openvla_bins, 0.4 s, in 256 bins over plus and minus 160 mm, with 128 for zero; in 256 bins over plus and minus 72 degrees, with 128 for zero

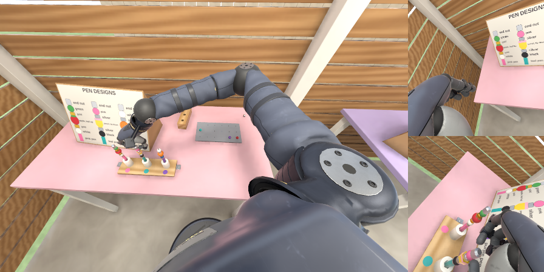R -272 49 550, 0 62 78, -99 -9 7, 14, tips 16 27 107, 17 66 108, 6 45 69, -10 41 61, -22 40 55. L -514 68 173, 0 62 79, 56 65 -51, 96, tips 15 12 123, 21 -106 124, 4 -106 125, -13 -107 122, -28 -104 102. Base. Head -34 52. Camera 620, 0 -62 -79

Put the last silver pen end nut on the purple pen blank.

128 121 119 128 128 128 34 128 128 128 128 128 128 128 127 130 128 127 130 128 127 130 128 128 128 128 128 128 255 128 128 128 128 128 128 128 128 128 128 128 128 128 128 128 128 128 128 128 128
